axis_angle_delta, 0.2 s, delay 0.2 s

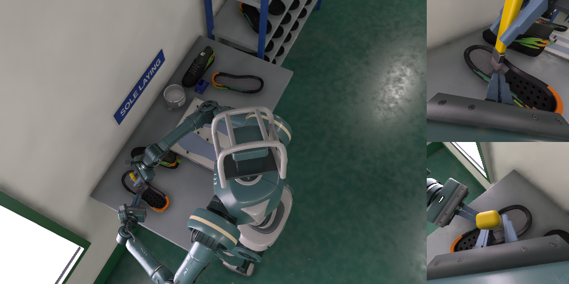R 498 139 103, 34 52 -78, 87 -49 6, 21. L 469 185 35, 36 -83 -44, -92 -38 -2, 3. Base. Camera -169 438 1715, 25 -35 -90, -87 -48 -6

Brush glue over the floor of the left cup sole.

right position: -2.6 0.5 -0.3; rotation: -0.07 0.99 0.13 0.8; gripper: 0.0
left position: -0.2 0.1 -0.8; rotation: 0.68 0.74 -0.05 1.3; gripper: 0.6
base: 0.0 0.0 0.0
